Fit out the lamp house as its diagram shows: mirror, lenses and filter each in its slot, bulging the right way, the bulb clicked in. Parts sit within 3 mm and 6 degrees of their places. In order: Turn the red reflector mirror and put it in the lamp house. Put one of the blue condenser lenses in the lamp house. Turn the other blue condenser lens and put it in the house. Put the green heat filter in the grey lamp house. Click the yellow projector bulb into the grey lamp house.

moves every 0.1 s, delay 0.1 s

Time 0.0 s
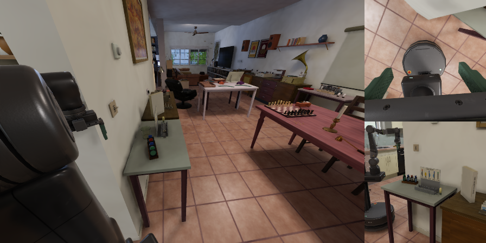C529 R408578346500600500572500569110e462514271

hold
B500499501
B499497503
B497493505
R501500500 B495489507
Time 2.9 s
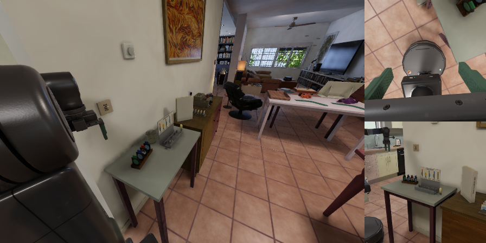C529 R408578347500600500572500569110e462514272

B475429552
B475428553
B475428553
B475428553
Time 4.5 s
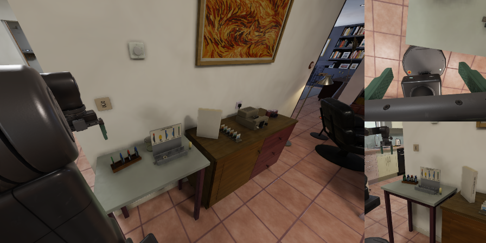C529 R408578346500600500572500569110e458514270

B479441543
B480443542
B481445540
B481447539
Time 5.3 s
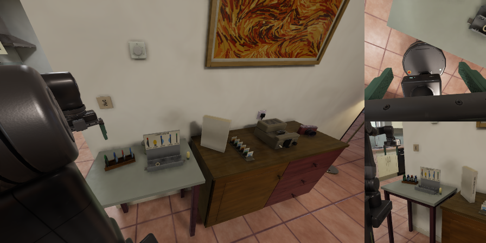C529 R408578346500600500572500569110e459513271

B485461528
B487464526
B488468524
B489471522
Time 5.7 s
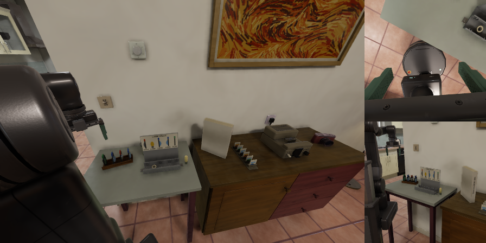C529 R408578346500600500572500569110e460514271

B490475519
B492478516
B493481514
B494484512
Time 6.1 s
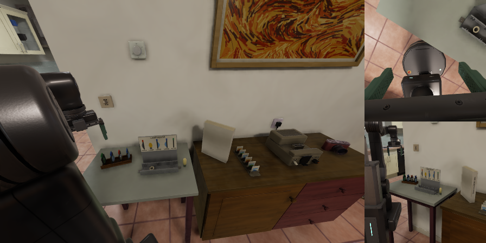C529 R408578346500600500572500569110e460514271

B495488509
B497492506
B498495504
hold
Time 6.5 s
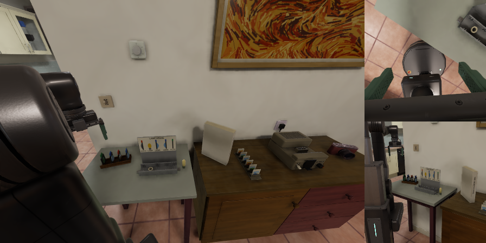C529 R408578346500600500572500569110e462514271

hold
hold
R497509511500495500460
R494518523500487500460
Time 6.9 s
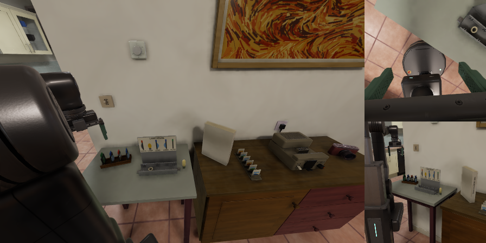C529 R408578347500600500572500570110e462514272

R491525532500474500460
R490526534500462500500
R490526534500455500500
R491525533501454500460
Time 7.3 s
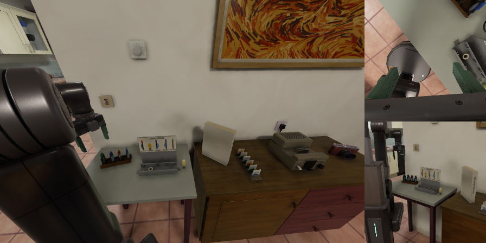C529 R404589360500600499535501594080e453515281

R491525532501454501462
R491525532501454501500
R491525532501453500500
R491525532501453500500
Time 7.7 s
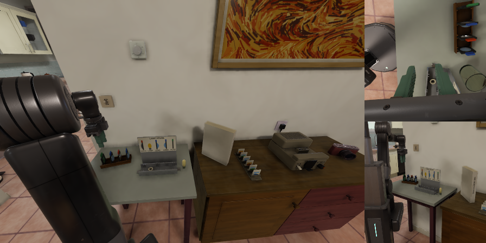C529 R399602376500600500459500591032e441520297

R491525532500454500500
R491525532500454500500
R491525532501453500500
R491524531501453501500
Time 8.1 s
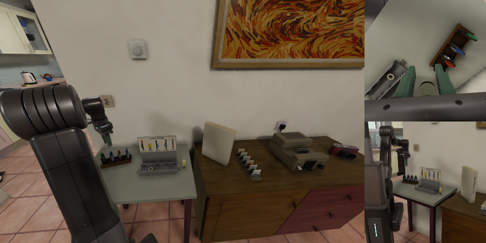C529 R395612389500600499414501552032e435525308

R491524531500454501500
R491527532500456500500
R491535532501464500500
R492541530501475501500
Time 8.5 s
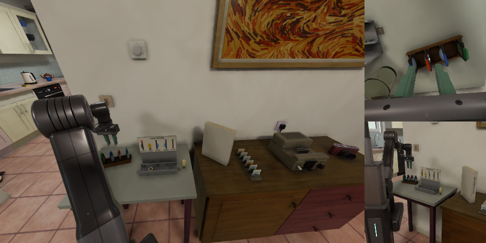C529 R391624403500600499401500488032e428534321

R495539520501487500500
R498531509501496500500
R499516500
R500504498
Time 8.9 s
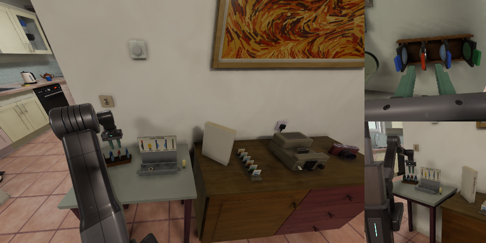C529 R389639410500600500404500471032e422544332

R500499499
hold
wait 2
R501498498
hold
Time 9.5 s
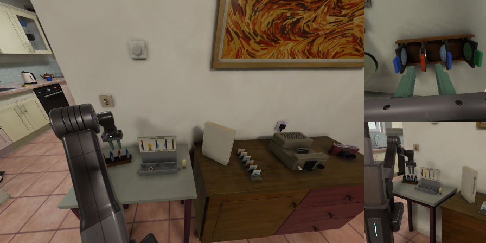C529 R389639410500600500404500471032e422544332

hold
hold
R500510499
R500521499
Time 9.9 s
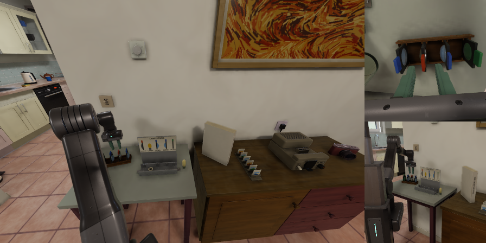C529 R389641410500600500404500471032e422544332

R500523499
R501517499
R501509498
hold
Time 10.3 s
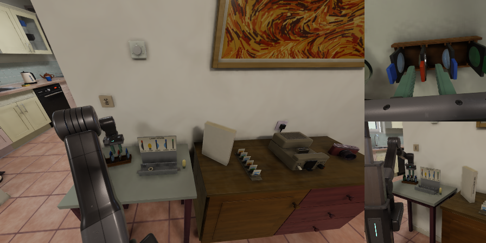C529 R389648410500600500404500471032e421547334

hold
R500499499500500500468
hold
hold
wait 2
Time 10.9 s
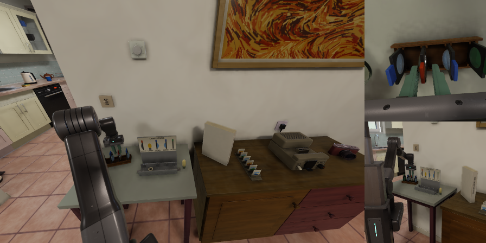C529 R389649410500600500404500471011e420547334

hold
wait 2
R500489499
R500478499500501500500
R501466499500508500500
